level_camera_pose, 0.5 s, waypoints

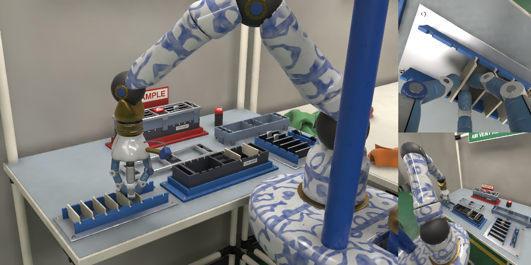R -149 520 939, -1 100 0, -80 -1 -60, 14, tips 0 -15 147, 13 8 147, -13 8 147. Base. Camera 563, 1 37 93, 100 -2 0
R463630485499600500420499440014t500500500i500500500m500500500 B500500500

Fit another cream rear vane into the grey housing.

R463630485499600500420499440000t500505500i491495500m508495500
